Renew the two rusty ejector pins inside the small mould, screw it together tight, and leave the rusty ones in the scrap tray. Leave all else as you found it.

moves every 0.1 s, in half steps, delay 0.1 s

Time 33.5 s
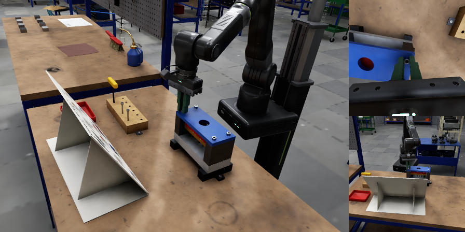C531 R514620458500600500421500561012e576514509

R504498502500378500500
R504498502498378499500
R504498502500378500500
R504498502500378500500
R504498502500376500500
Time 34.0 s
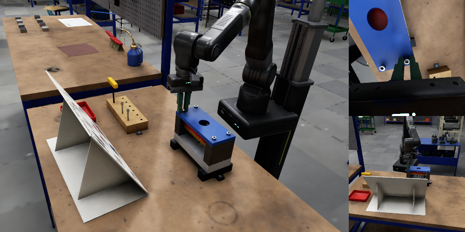C531 R514620458500600500411500455012e576514509

R504498502500378500500
R504498502500378500500
R504498502501378498500
R504498502501386498510
R502498501498428499508
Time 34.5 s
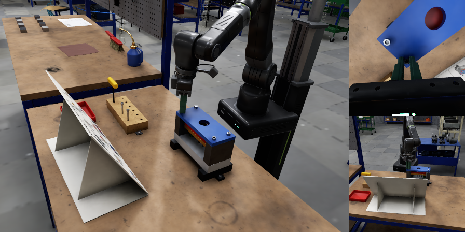C531 R514620458500600501511501401012e575514509

R502498501498472499500
hold
R501498503500508500500
R501498503500550500500
R501498503500596500500
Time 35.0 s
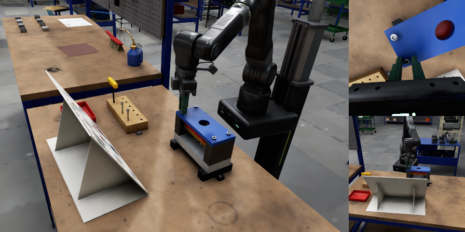C531 R515620458500600500517500402020e575514509

R501500503500618500500
R501500503500622500500
R501498503500622500500
R502498501500622500500
R502498501500622500500
